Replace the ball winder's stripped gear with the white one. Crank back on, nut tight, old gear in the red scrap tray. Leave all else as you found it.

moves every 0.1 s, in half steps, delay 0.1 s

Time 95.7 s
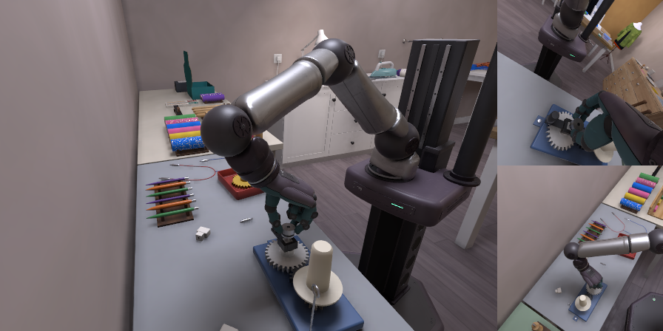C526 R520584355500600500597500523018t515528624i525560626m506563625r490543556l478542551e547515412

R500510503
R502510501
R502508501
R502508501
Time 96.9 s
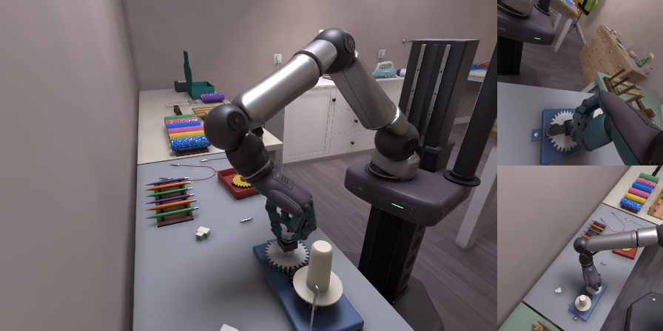C526 R520587355500600500590500457017t516529624i525560626m506562625r490543556l478542551e553505424

R499500502500638500500
R500500503499638502500
R499500504499636502500
R499500504499634502500
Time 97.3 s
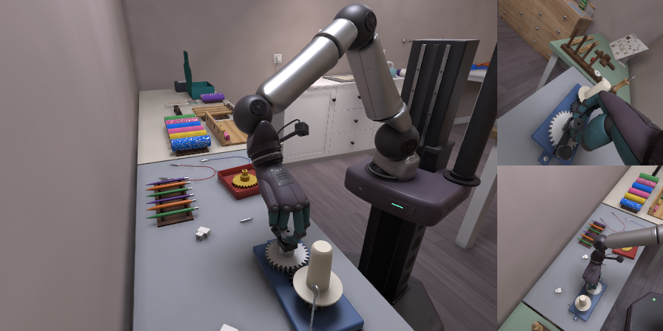C526 R521587354500600501530501405017t516529624i525560626m506562625r490543556l478542551e570493431

R499500504499622502500
R499500504499608502500
R499500504499596502500
R499500504500584503500
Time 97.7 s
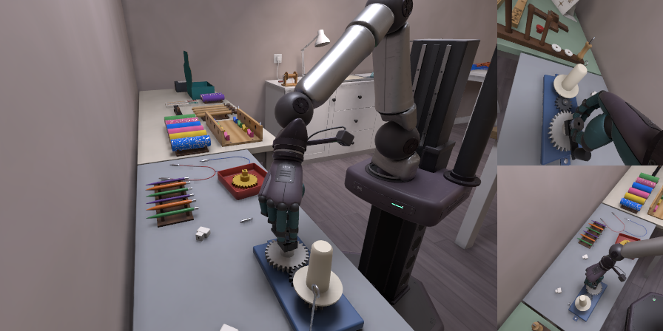C526 R520587355501600500461500408017t516529624i525561626m506563625r490543556l478542551e586487429

R500500503500574503500t501516495i497489496m500492497
R500500503502568501500
R500500503500566500500
R502500504502568501500
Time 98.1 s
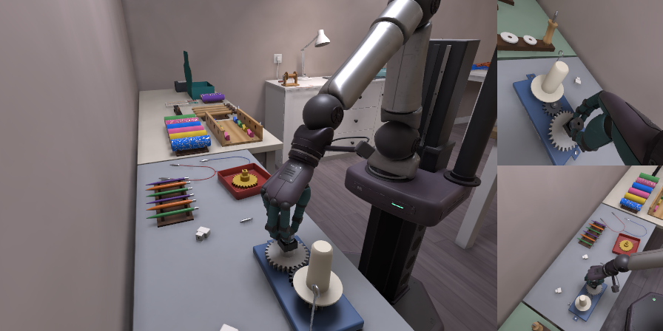C526 R520587354501600500425500434018t516529624i524561626m506563625r490543556l478542551e596486423

R502500504502570501500
R502500504503574500500
R499500504504582501500e551522420
R499500504504602501500
